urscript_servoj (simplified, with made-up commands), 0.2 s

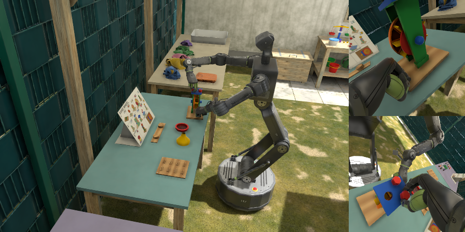R joints 85 11 -84 45 120 -91 -92, 536 -37 225, 0 0 -100, -59 81 0, 19, tips 14 30 124, 24 64 125, 6 63 125, -10 40 62, -21 40 55. L joints 64 36 -107 105 7 -43 102, 452 37 28, 4 -32 -95, -97 23 -12, 0, tips 21 -44 80, 17 -50 125, 6 -44 75, -10 -40 66, -22 -38 60. Torso joints 469. Base. Camera 208 2113 1282, 19 -83 -52, -97 -23 2
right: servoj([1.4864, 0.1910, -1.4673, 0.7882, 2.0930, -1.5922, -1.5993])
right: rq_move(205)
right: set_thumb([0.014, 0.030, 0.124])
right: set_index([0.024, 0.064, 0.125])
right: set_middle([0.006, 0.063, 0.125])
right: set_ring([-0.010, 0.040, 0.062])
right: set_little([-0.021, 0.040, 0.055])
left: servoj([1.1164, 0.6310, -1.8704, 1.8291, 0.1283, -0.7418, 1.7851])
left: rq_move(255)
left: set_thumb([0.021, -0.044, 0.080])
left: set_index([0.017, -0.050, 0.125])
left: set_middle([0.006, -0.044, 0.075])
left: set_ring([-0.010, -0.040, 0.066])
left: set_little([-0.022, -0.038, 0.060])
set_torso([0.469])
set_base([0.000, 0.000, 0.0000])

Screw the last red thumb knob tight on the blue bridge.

right: servoj([1.4728, 0.2952, -1.4549, 0.9662, 2.0682, -1.4275, -1.3489])
right: rq_move(245)
right: set_thumb([0.016, 0.042, 0.120])
right: set_index([0.023, 0.057, 0.123])
right: set_middle([0.006, 0.057, 0.123])
right: set_ring([-0.010, 0.040, 0.059])
right: set_little([-0.021, 0.040, 0.053])
left: servoj([1.1032, 0.6234, -1.8788, 1.8039, 0.1308, -0.7350, 1.7854])
left: set_index([0.015, -0.063, 0.127])
left: set_middle([0.006, -0.044, 0.074])
left: set_ring([-0.010, -0.040, 0.067])
set_torso([0.468])
set_base([0.000, 0.000, 0.0002])
